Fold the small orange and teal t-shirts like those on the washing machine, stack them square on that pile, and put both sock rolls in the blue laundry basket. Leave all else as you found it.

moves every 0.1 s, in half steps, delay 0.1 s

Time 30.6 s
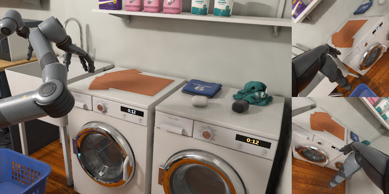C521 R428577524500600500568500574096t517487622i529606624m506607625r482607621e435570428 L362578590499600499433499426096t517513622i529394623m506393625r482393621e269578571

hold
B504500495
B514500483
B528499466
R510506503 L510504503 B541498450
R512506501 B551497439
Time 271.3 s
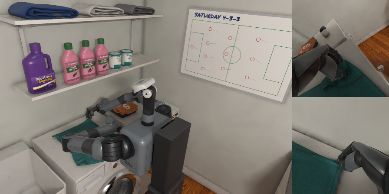C527 R391744623471594480423489563000t515553618i524553623m506558626r487550621e497663583 L470748567500600500443500418028t517474623i526430624m506429624r485431621e408686473

Lt502484496i499509498m500505499
Lt500502501i500501500m500503500r500499500
Lt500501500i500501500m500501500r500502500
Lt500494498i500504499m500502499r500503500
Lt501490497i499506498m500503499
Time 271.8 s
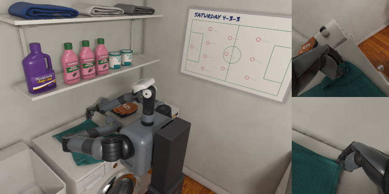C527 R391744623471594480423489563000t515553618i524553623m506558626r487550621e497663583 L470749567500600500443500418015t517466622i525436624m506433624r486435621e408686473

Lt501487496i499508498m500504499
Lt501490497r500501500
Lt502485494i499509497m500505499r500502500
Lt502485494i499510497m500505499r500503500
Lt503480490i499514495m500507498
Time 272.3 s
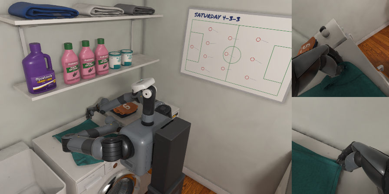C527 R391744623471594480423489563000t515553618i524553623m506558626r487550621e497663583 L470749567500600500443500418000t518456620i525440623m506439623r486439621e408686473

Li499515495r500503500
Lt504478489i499517494m500507498
Lt504477488i499518493r500502500
Lm500507498r500502500
Lt504476487i498519492m500507497r500502500
Lm500508497r500502500
hold
Lt504475487
Li498520492r500501500
hold
R500498500 L500498500m500508497
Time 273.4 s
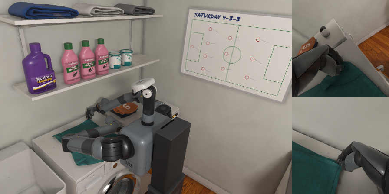C527 R391744623471594480423489563000t515553618i524553623m506558626r487550621e497663583 L470749567500600500443500418000t517455620i525440624m506441623r487444621e408686473

R499496498498500501500 L499488498t505474486m500509497r500501500
R499492496 L497476497500502500500i498521491
R496492495499500502500 L497468497m500509496r500501500
R494490493499500502500t506519489 L494464493499504502500r500501500
R493490491497500503500 L491462490499504502500e489466497
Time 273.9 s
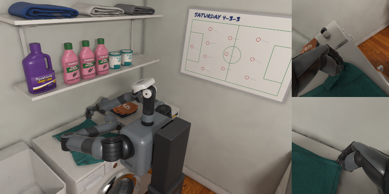C527 R390742623470593479423489563000t515553618i524553623m506558626r487550621e498662583 L469742566500600500442500419000t517455621i525441624m506442624r487446621e406683472

R493490491 L488462489498504501500
R493494491496500501500 L485464485496504501500
R491494490 L485468484
R493496491499500502500r500499500 L485476484497502503500
R494496493 L490484486
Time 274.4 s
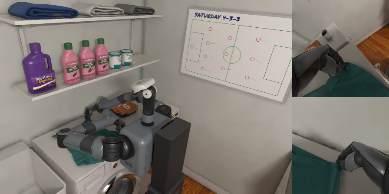C527 R388740620468592477424490564000t515553618i524553623m506558626r487550621e498663583 L465734563499600498440498420000t517455621i525441624m506442624r487446621e404676470

hold
hold
hold
hold
hold
hold
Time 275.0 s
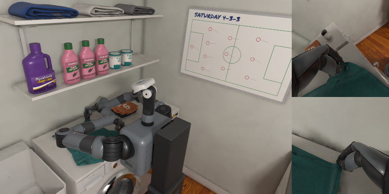C527 R388740620468592477424489564000t515553618i524553623m506558626r487549621e497662583 L464733562498600497439496421000t517455621i525441624m506442624r487446621e403675468

R499498498 L499498498
R496496495498500501500 L493494491498502501500
R491496490 L484488482497504503500
R487494483497500503500 L475484472493506506500
R481494476495498504500 L467484464491506507500
R481496476495498504500 L466490460491508507500
